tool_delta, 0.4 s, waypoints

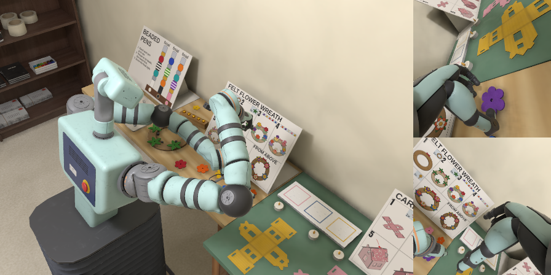R 116 893 1025, 0 100 0, 77 0 64, 61, tips 13 -11 103, 13 89 104, 5 37 63. L 132 1230 1023, 2 100 -1, -95 2 31, 33, tips 13 -8 92, 13 -71 93, 5 -36 62. Base. Camera 1253, 0 66 75, 100 0 0

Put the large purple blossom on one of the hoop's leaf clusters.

R500500500500500500499t500500500i501500500m500500500 L499499504501500500501t501501500i500500500m500500500 B500500500
